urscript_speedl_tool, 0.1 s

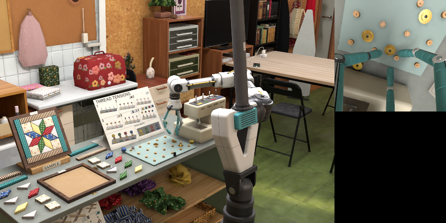R 50 884 2239, 0 100 0, -59 0 80, 37, tips 0 -25 200, 21 13 200, -21 13 200. Base. Camera 1717, 0 32 95, 100 -1 0

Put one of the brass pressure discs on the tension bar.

speedl(in_tool([0.000, -0.001, 0.018, 0.00, 0.00, 0.00]), a=5)
rq_move(200)
set_thumb([0.000, 0.000, 0.000])
set_index([0.000, 0.000, 0.000])
set_middle([0.000, 0.000, 0.000])
set_base([0.000, 0.000, 0.00])
